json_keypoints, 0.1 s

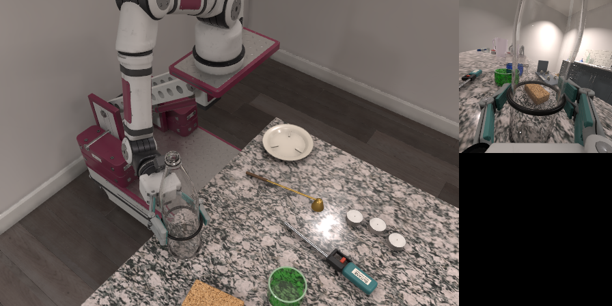R 620 -573 1009, 93 -38 -3, -37 -92 14, 86. Camera 986 -895 1752, -41 54 -74, 79 61 0
{"arm": {"points": [509.1, -527.3, 1012.0, 639.8, -524.2, 1001.2, 600.5, -621.2, 1016.4]}}

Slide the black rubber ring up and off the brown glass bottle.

{"arm": {"points": [509.6, -527.3, 1012.5, 640.2, -524.2, 1001.8, 601.0, -621.3, 1016.8]}}
